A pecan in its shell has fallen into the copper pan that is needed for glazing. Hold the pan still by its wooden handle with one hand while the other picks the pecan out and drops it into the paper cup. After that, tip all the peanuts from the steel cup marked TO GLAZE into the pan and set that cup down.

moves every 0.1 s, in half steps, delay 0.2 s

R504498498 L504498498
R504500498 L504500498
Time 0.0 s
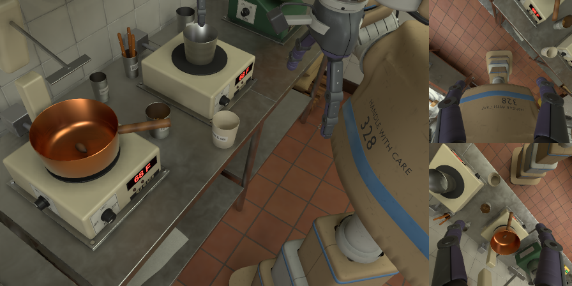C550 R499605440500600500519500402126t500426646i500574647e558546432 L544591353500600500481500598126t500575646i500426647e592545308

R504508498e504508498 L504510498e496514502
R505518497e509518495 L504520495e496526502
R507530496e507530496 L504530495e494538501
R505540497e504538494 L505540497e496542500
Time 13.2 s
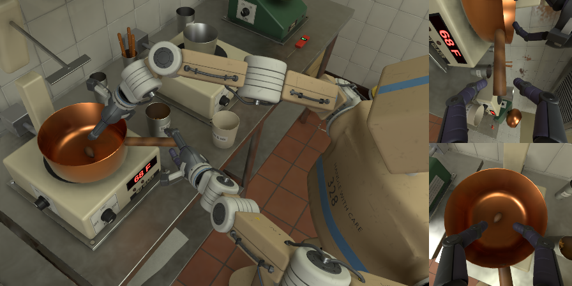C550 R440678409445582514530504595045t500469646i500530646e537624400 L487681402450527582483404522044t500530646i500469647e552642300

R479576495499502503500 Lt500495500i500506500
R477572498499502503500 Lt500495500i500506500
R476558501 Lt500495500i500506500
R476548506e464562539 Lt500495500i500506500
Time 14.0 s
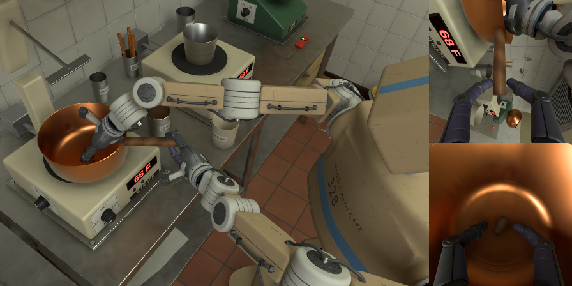C550 R430702410445582515531504595045t500469646i500530646e527643406 L487681402450527582483404522021t500518646i500481647e552642300

R506496499 Lt500494497i500512495
Lt500489495i500520492
R506496499 Lt500488495i500521492
hold
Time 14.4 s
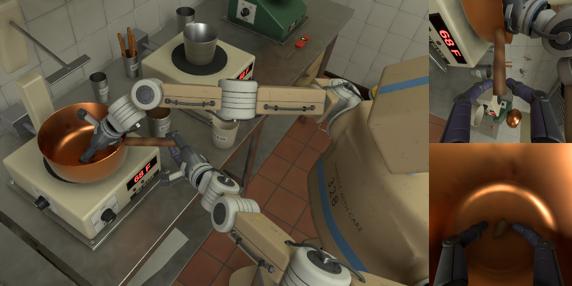C550 R429703410444582514531504595045t500469646i500530646e526644407 L487681402450527582483404522018t500517646i500482646e552642300

hold
hold
hold
R511496499
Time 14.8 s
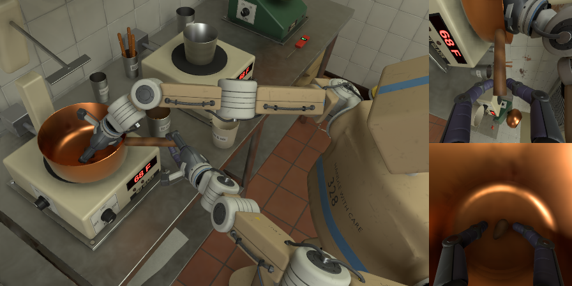C550 R429703410444582514531504595045t500469646i500530646e526644407 L487681402450527582483404522018t500516645i500482646e552642300

R513496498 L503494496
hold
hold
hold
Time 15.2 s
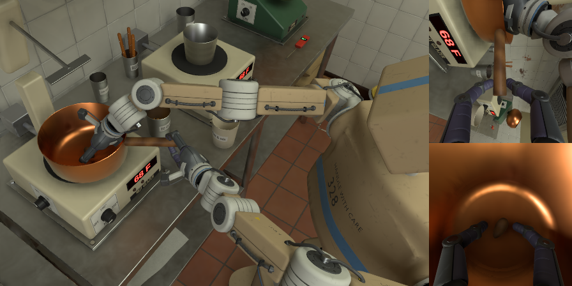C550 R430703409444582514531504595045t500469646i500530646e527643405 L486681402450527582483404522018t500516645i500482646e552642300

Rt500505500i500496500
hold
Rt500505500i500496500
Rt500505500i500496500
